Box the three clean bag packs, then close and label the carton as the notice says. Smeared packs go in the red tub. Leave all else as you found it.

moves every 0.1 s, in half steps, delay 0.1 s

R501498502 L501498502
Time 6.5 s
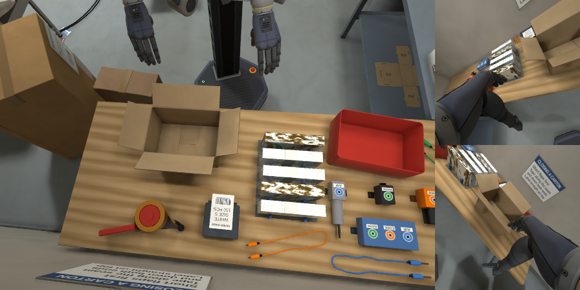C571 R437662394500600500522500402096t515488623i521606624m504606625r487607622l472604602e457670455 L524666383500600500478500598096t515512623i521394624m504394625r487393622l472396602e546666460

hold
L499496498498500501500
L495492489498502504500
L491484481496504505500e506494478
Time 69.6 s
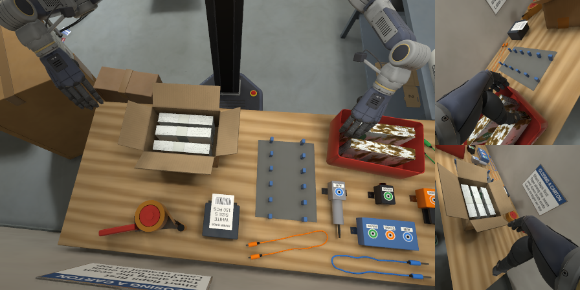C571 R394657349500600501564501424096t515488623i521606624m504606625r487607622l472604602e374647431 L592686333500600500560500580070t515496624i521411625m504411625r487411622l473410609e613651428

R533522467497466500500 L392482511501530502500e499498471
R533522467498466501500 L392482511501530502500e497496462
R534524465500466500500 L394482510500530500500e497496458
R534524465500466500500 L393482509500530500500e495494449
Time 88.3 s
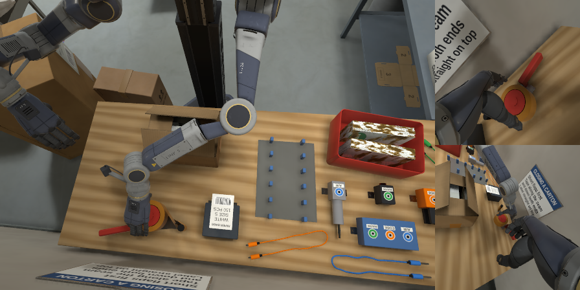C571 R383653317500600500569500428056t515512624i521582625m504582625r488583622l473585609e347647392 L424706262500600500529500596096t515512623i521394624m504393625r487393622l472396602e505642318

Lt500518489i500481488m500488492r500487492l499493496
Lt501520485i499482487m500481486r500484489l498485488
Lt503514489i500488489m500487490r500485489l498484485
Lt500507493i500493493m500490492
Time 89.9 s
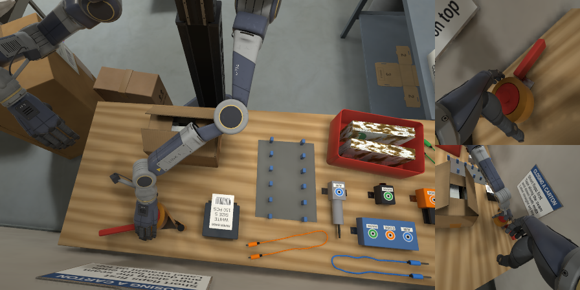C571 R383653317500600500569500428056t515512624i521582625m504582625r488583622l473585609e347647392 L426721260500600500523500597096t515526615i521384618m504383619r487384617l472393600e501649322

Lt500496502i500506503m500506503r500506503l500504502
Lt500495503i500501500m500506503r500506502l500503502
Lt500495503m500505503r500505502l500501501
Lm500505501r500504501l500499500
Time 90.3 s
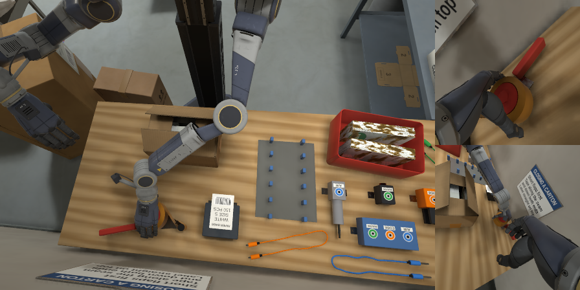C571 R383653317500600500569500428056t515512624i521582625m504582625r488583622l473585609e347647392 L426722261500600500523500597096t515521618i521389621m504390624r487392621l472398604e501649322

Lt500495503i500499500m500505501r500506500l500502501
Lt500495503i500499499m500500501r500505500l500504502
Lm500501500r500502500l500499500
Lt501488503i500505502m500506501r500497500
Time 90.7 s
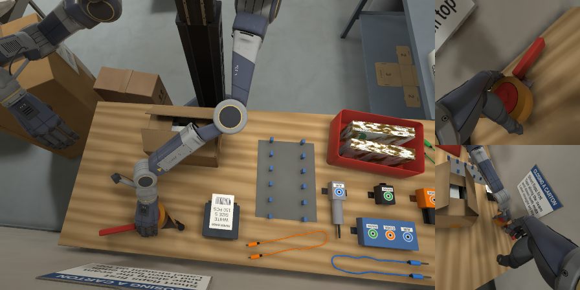C571 R383653317500600500569500428056t515512624i521582625m504582625r488583622l473585609e347647392 L426722261500600500523500597096t515518621i521387620m504392625r487398621l472401605e501649322

L503500500t501476505i500511504m500511501
Lt500469504i499515505m500514501r500501501l500498499
Lt499474503i499515504m500515501r500503501
Lm500516501r500504501
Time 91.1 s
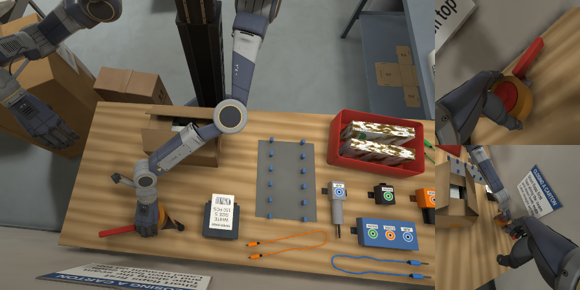C571 R383653317500600500569500428056t515512624i521582625m504582625r488583622l473585609e347647392 L426722261500600500523500597096t516510623i521389621m504392625r487396622l472399604e501649322

L503498500i500516504m501518501
L502482503i500516505
L502464503e507482490
L500442500t497478502r501505501e511472485
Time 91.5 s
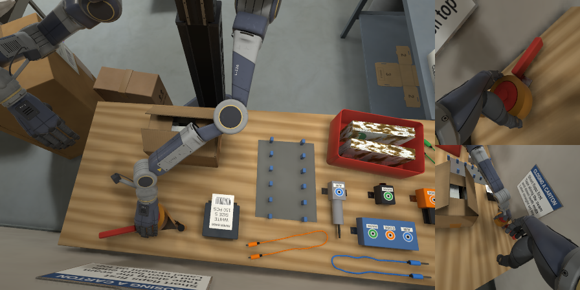C571 R383653317500600500569500428056t515512624i521582625m504582625r488583622l473585609e347647392 L426721261500600500523500597096t517509623i521389620m504391625r487396622l472398603e501649322

L504428502
L511416505500502500500t496479502i500518505m501519502
L519410506
L532408507500504500500e546466482
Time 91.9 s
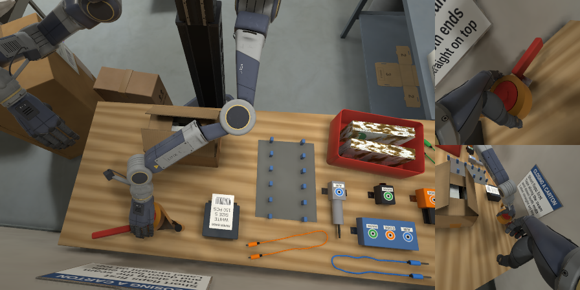C571 R383653317500600500569500428056t515512624i521582625m504582625r488583622l473585609e347647392 L427707261500600500524500597096t517509623i521388620m504391625r487396622l472398603e506643318

L543408508500506500500e560466484
L551410510500508500500t495479502m501520502e561468485
L551410512500508500500e560470491
L550410511500506500500e554464493
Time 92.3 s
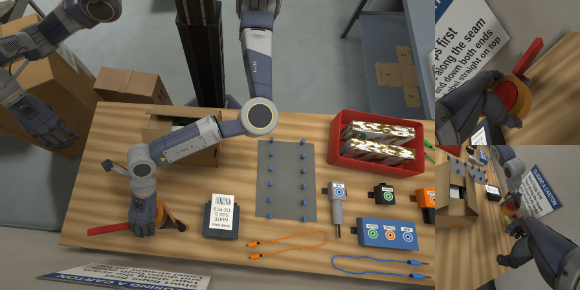C571 R383653317500600500569500428056t515512624i521582625m504582625r488583622l473585609e347647392 L435688262500600500528500596096t516509623i522389620m504391625r487396622l472398603e518636314

L547414510501506502500e548464495
L541428509500506500500
L533442508500504500500
L521460505500504500500
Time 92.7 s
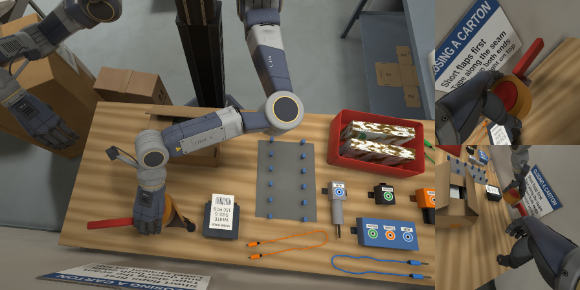C571 R383653317500600500569500428056t515512624i521582625m504582625r488583622l473585609e347647393 L445671264500600500532500595096t515509623i522389620m504391625r488396622l472398603e529629313

L512476503t496480502
L507488503
L504494502
hold
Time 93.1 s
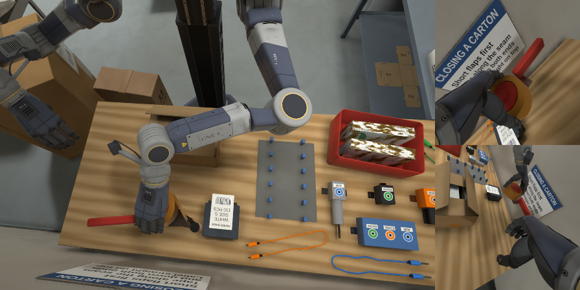C571 R383653317500600500569500428056t515512624i521582625m504582625r488583622l473585609e347647393 L448665265500600500534500594096t514509623i522389620m504391625r488396622l472398603e532627313

hold
B497502500
Lt497481502i499517505r501506501 B488506502
B475512504
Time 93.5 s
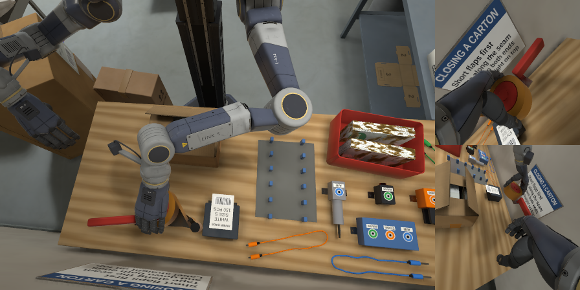C571 R384653317500600500569500428056t515512624i521582625m504582625r488583622l473585609e348647393 L448666265501600500534500594096t514509623i522389620m504391625r488396622l472398603e532627314

B463519506
B454524507
B449526508
B448526508
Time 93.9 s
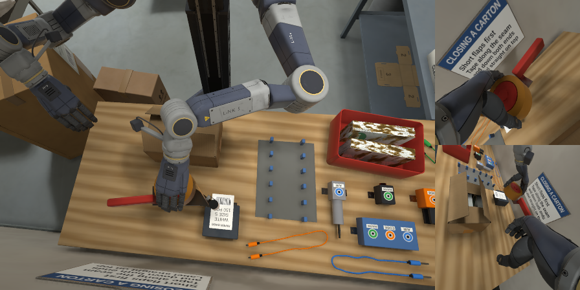C571 R397653332500600500571500429056t515512624i521582625m504582625r488583622l473585609e357647405 L462665281500600500532500595096t514509623i522389620m504391625r488396621l472398603e544627329

B450525508
Lt498482502m500521502 B456522507
B465518506
B476513504
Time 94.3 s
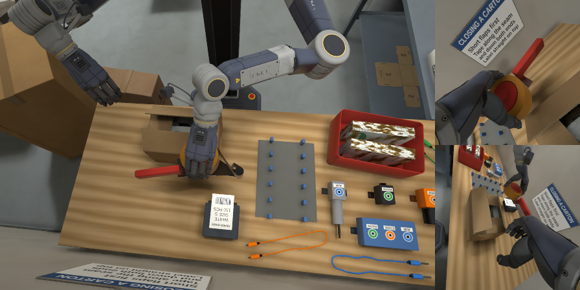C571 R411653350500600500572500431056t515512624i521582625m504582625r488583622l473585609e371647422 L478665301500600500530500595096t515509623i522389620m504391625r488396621l472398603e558627351

B488506502
hold
hold
hold
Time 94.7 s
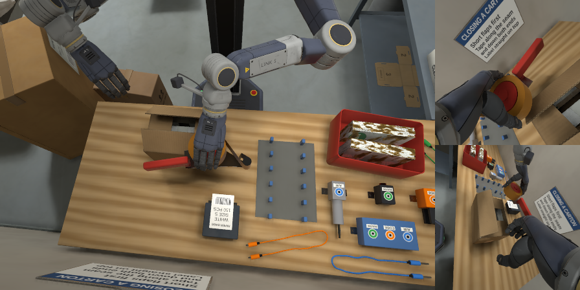C571 R414653353500600500573500431056t515512624i521582625m504582625r488583622l473585609e375647428 L481666305500600500529500596096t515509623i521389620m504391625r488396621l472398603e562628358

hold
hold
Li499518505m501521502r500507502
hold
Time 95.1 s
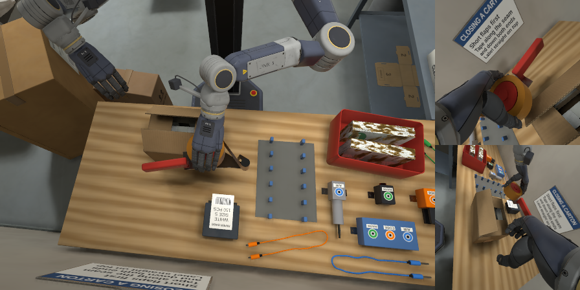C571 R414653354500600500573500431056t515512624i521582625m504582625r488583622l473585609e375647428 L481665305500600500529500596096t515509623i521389620m504391625r488396622l472398603e563627358

hold
hold
R521498495497504500500 L523496508500502500500
R546498489493510497500 L551494515498506501500
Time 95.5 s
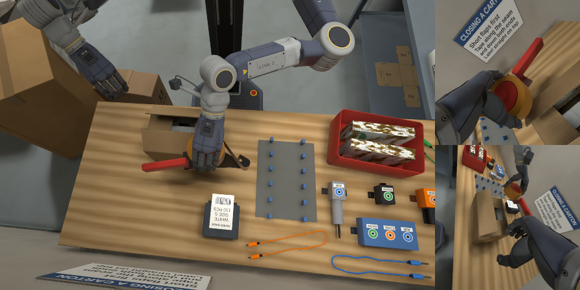C571 R414653353500600500572500431056t515512624i521582625m504582625r488583622l473585609e375647428 L482665305500600500530500596096t516509623i521389620m504391625r487396622l472398603e563627358

R572500480490516497500 L578492520498510501500
R590500471488520497500 L596492524500514500500e587512535
R599500466486522495500 L606492524500514500500e596510547
R600500464485524493500 L608494526501514502500e593514556
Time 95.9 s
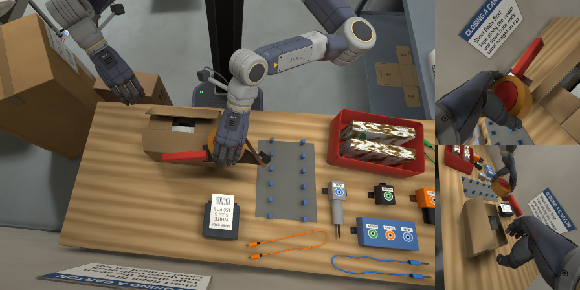C571 R431653347502600492563493423056t515511624i521582625m504582625r488583622l473585609e377650423 L499665309501600499537500593096t516509623i521389620m504391625r487396622l472398603e578630363

R600502464484524492500 L606492527501516502500e586516564
R600502464484524492500 L604492528500516500500t496482502r501506501e579514568
R600502464485524493500 L592494525500512500500
R600502464485524493500 L576494519500510500500
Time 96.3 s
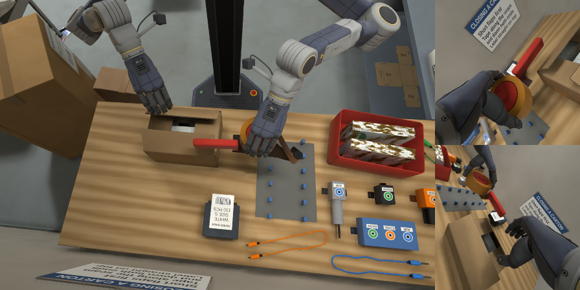C571 R453654338505598481547481414056t515511624i521582625m504582625r488583622l473585609e382651409 L522664315500600500548500588096t515509623i521389620m504391625r487396622l472398603e597633377

R599502463485524493500e560496412 L551494512500508500500
R599502463485524493500e570492412 L527496510
R597502464485526493500e582494416 L509496506
R599502466485524493500e592496423
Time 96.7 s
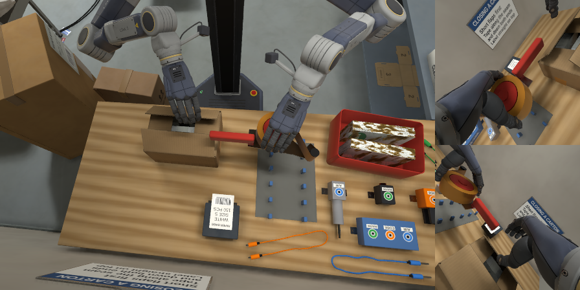C571 R478655328504595469527469409056t515511624i521582625m504582625r488583622l473585609e400649385 L532664317500600500552500586096t515510623i521389620m504391625r487397622l472398603e605636386

R600500464485524493500e598494431
R599500466485524493500e601492442
R586502472485520493500e593492457
R570502477486516495500e578492471
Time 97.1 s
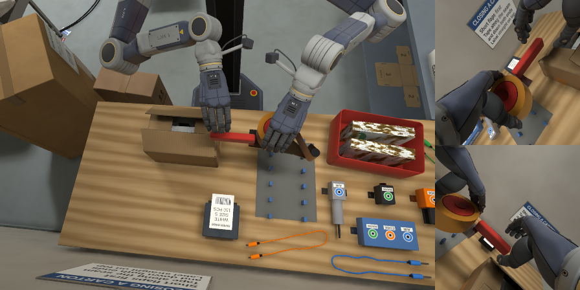C571 R497655321503592460512460409056t515511624i521582625m504582625r488583622l473585609e417648374 L532664317500600500551500586096t515510623i521389620m504391625r487397622l472398603e605636386

R544498485492512496500
R523498494496506498500
hold
R500498503
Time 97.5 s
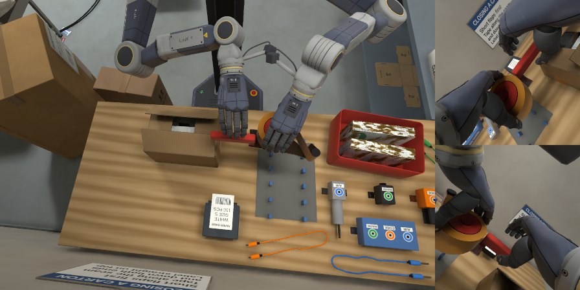C571 R506655317501589455504455411056t515511624i521582625m504582625r488583622l473585609e429647370 L533664317500600500551500586096t515510623i521389620m504391625r487397622l472398603e605636386

hold
hold
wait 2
R497500502 L495496504
R495500504
